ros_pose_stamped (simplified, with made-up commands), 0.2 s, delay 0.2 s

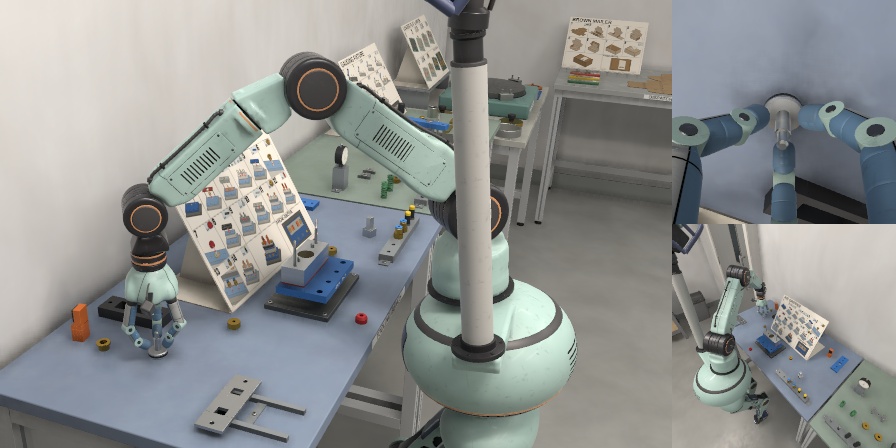R 458 317 37, -1 -1 -100, 100 -1 -1, 25, tips 0 -21 147, 18 10 146, -18 10 147. Base. Camera -201 1256 768, 30 -86 -41, -94 -34 3
pose: {position: {x: 0.4577, y: 0.3174, z: 0.0372}, orientation: {x: -0.710, y: -0.705, z: 0.004, w: 0.001}}
gripper: {position: 0.0252}
thumb: {thumb_x: 0.0000, thumb_y: -0.0207, thumb_z: 0.1467}
index: {index_x: 0.0178, index_y: 0.0102, index_z: 0.1464}
middle: {middle_x: -0.0179, middle_y: 0.0104, middle_z: 0.1470}
base: {forward: 0.0000, left: 0.0000, turn_left: 0.000}

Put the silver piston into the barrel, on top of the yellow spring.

pose: {position: {x: 0.4577, y: 0.3175, z: 0.0375}, orientation: {x: -0.710, y: -0.705, z: 0.004, w: 0.000}}
gripper: {position: 0.0100}
thumb: {thumb_x: 0.0000, thumb_y: -0.0120, thumb_z: 0.1467}
index: {index_x: 0.0114, index_y: 0.0069, index_z: 0.1465}
middle: {middle_x: -0.0098, middle_y: 0.0056, middle_z: 0.1462}
base: {forward: -0.0001, left: 0.0002, turn_left: 0.000}
